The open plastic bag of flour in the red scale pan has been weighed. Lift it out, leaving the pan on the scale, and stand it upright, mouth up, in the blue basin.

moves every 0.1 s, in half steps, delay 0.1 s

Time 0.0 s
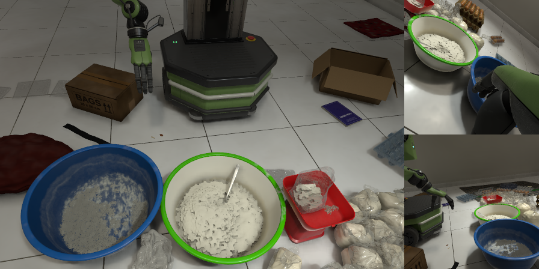C544 R460626448500600500520500402096t515488623i521606624m504606625r487607622e407539514

hold
R510496493496502498500
R525490482490506495500
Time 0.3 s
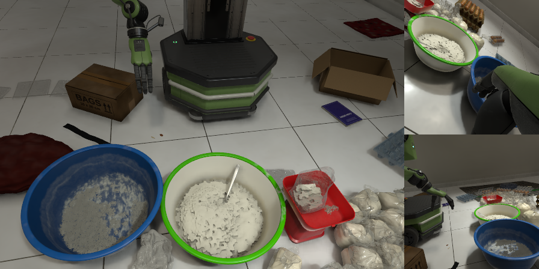C544 R460626448500600500520500402096t515488623i521606624m504606625r487607622e407539514

R540482468482510493500
R553478453479514491500
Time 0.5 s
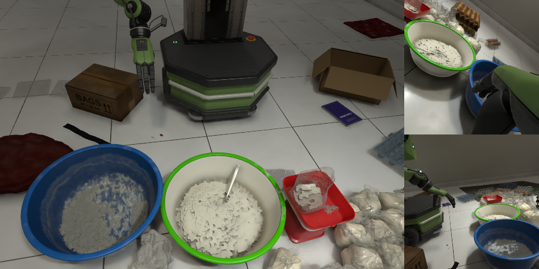C544 R464625445502600495517494402096t515488623i521606624m504606625r487607622e409544518

R564474442477516491500
R568470434477516489500
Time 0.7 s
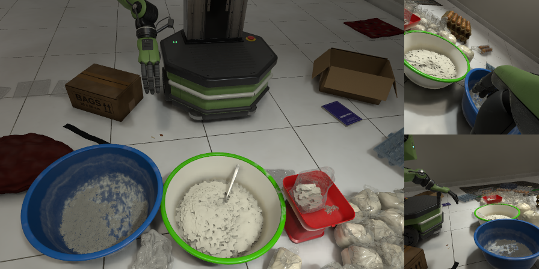C544 R470622440506599486511486402096t515488623i521606624m504606625r487607622e416554524

R570470430481514487500
R569472426483514487500
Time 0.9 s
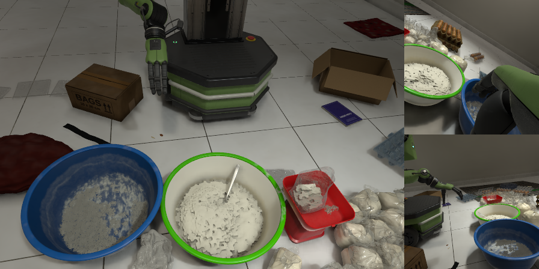C544 R478619432509597478504477403096t515488623i521606624m504606625r487607622e428568528

R569472424487512487500
R569474424491510487500
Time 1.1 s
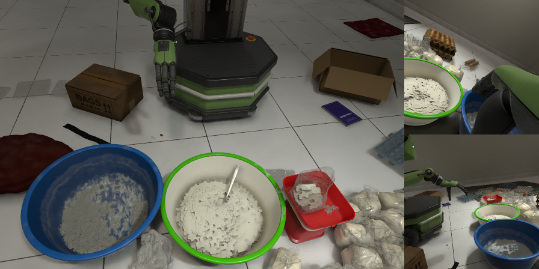C544 R485616424512595471498471404096t515488623i521606624m504606625r487607622e441580527

R569476426495508488500
R569478426499504488500
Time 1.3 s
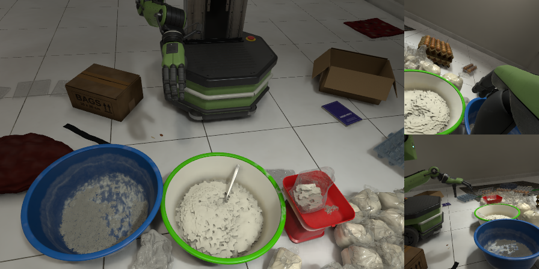C544 R493613415516594468493469405096t515488623i521606624m504606625r487607622e455589522

R571480426501502488500
R573480428503500488500
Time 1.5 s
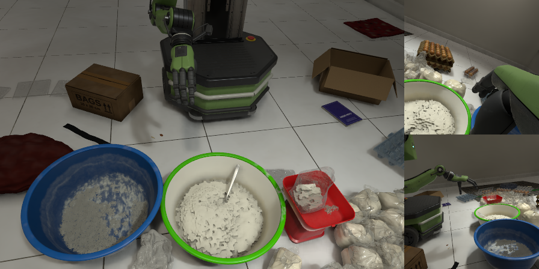C544 R501611407519593468491469405096t515488623i521606624m504606625r487607622e468594514

R575480428505498488500
R577478429507496488500
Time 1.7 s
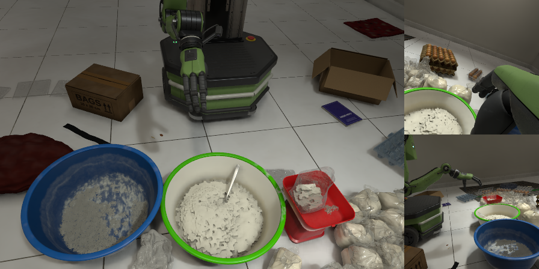C544 R507609401522592469490471405096t515488623i521606624m504606625r487607622e479597506

R576478433509494491500
R578478435511492491500
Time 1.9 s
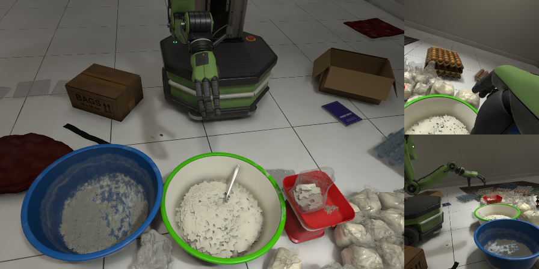C544 R516607393527592472490474404096t515488623i521606624m504606625r487607622e488597496

R580478435511492491500
R580476435510492493500
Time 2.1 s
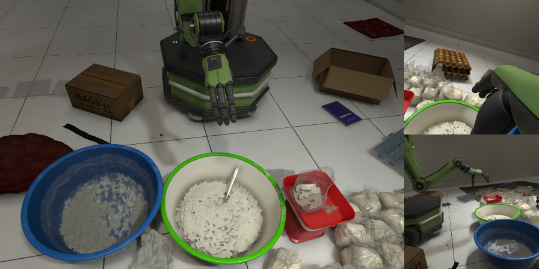C544 R527604384532592478492479402096t515488623i521606624m504606625r487607622e496595487

R582472439512490493500
R584470441512490493500
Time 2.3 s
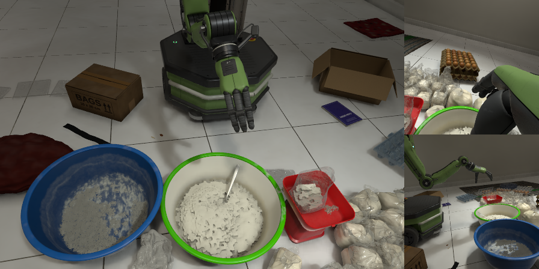C544 R536601377535592483495484401096t515488623i521606624m504606625r487607622e502591478

R584470443510490495500
R586470445510490497500
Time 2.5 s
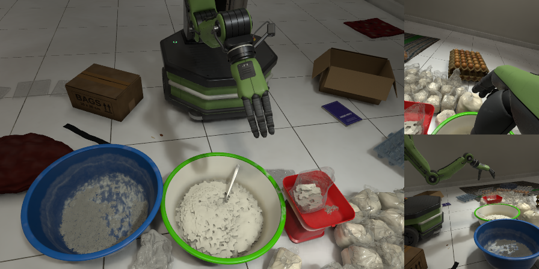C544 R545598371537592489499489401096t515488623i521606624m504606625r487607622e508586469

R589470451510488497500
R591470456508490497500
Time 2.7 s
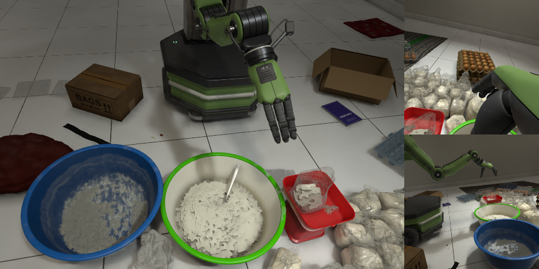C544 R552596367539592494502492400096t515488623i521606624m504606625r487607622e513579461

R589472461506490496500
R588476469504490496500
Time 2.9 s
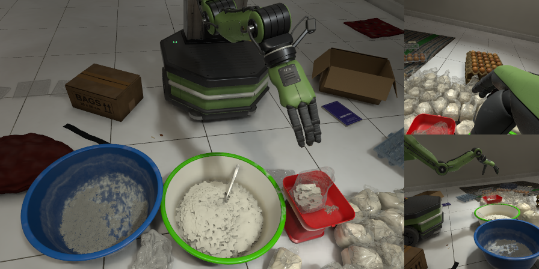C544 R562592362540592499507496400096t515488623i521606624m504606625r487607622e518572454

R579480479502492496500
R565486488500494496500
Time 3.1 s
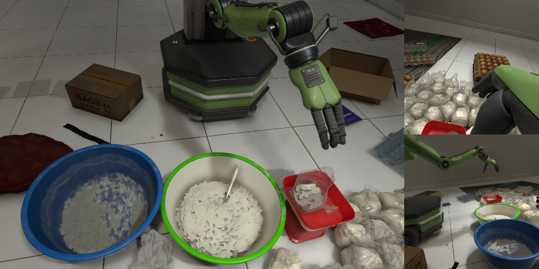C544 R575589358541591503511498401096t515488623i521606624m504606625r487607622e523564448

R541492492498496498500
R516498497
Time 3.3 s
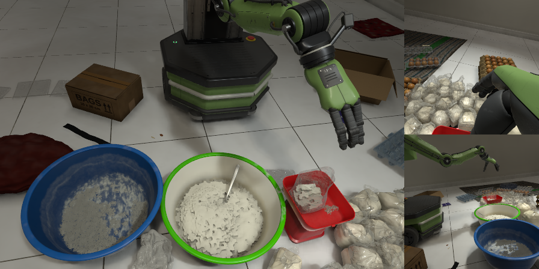C544 R580588358542591504513498401096t515488623i521606624m504606625r487607622e526558446

R502500500
hold
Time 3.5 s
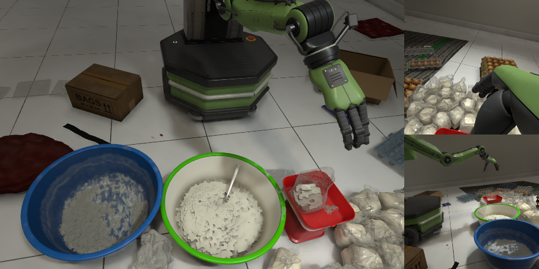C544 R582588357542591504514498401096t515488623i521606624m504606625r487607622e526557445

hold
R500504500
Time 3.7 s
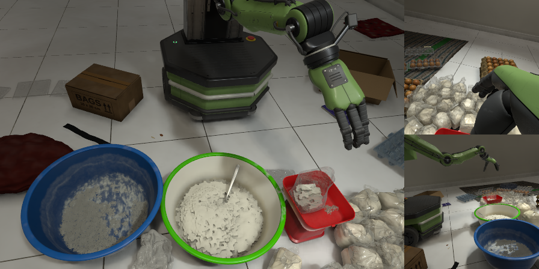C544 R582587357542591504514498401096t515488623i521606624m504606625r487607622e526557445

R500512500e500512500
R500526500e500526500
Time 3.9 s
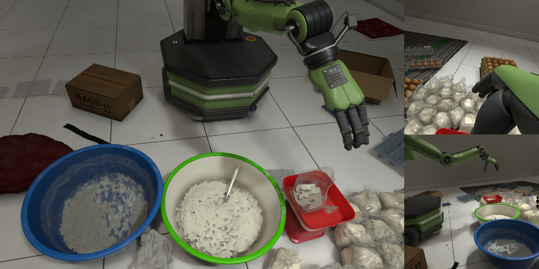C544 R582588357542591504514498401096t515488623i521606624m504606625r487607622e526557445

R500538500e500538500
R500546500e500542500
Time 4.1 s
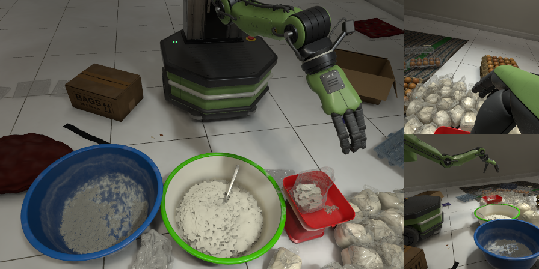C544 R582592357542591504514498401096t515488623i521606624m504606625r487607622e526560445

R500550500e498544500
R500546500e500542500
